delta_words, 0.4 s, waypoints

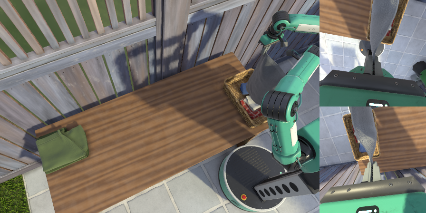R 588 989 814, 3 100 -6, -90 0 -43, 3. L 681 986 614, 2 100 -3, 90 0 43, 3. Base. Camera 2326, 1 90 43, 100 -1 0

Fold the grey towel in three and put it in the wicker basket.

R right 4 up 1 away 1 tipaway 0 close 2 L right 5 up 1 tipaway 0 close 2 B500500500
